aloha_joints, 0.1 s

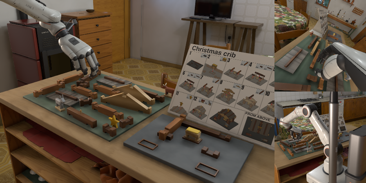R joints -1 35 83 -67 80 108, 721 -142 101, 23 -8 -97, -26 -97 2, 29, tips 21 41 177, 34 92 178, 9 91 178, -14 57 94, -30 55 84. Torso joints 474. Base. Camera -260 -804 502, 85 35 -39, 39 -92 1
[-0.020, 0.618, 1.451, -1.168, 1.402, 1.877, 0.21, 0.021, 0.041, 0.177, 0.034, 0.092, 0.178, 0.009, 0.091, 0.178, -0.014, 0.057, 0.094, -0.030, 0.055, 0.084, 0.474, 0.000, 0.000, 0.000]

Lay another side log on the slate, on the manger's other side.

[-0.096, 0.667, 1.386, -1.169, 1.447, 1.921, 0.21, 0.021, 0.041, 0.177, 0.034, 0.092, 0.178, 0.009, 0.092, 0.178, -0.014, 0.058, 0.094, -0.030, 0.055, 0.084, 0.474, 0.000, 0.000, 0.000]
